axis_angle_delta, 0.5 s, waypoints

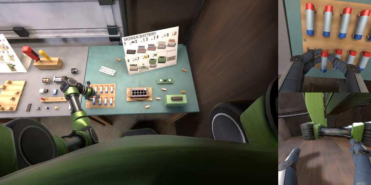R -1 -226 1275, -13 -2 99, -99 3 -13, 126, tips 0 -75 146, 12 74 147, -12 74 147. L 436 293 898, 0 0 -100, -9 -100 0, 12, tips 0 15 144, 12 -15 146, -12 -14 146. Base. Head -7 68. Camera 87 -6 1794, 37 -4 -93, -12 -99 0

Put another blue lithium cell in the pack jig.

right position: 0.0 -0.1 0.0; thumb: 0.0 0.0 0.0; index: 0.0 0.0 0.0; middle: 0.0 0.0 0.0
left position: 0.5 -9.1 3.4; rotation: -0.54 -0.72 -0.43 28.9; gripper: 0.0; thumb: 0.0 -1.4 -0.6; index: 0.0 1.2 -0.5; middle: 0.0 1.4 -0.6
base: 0.0 0.0 0.0
head: -0.1 -0.1
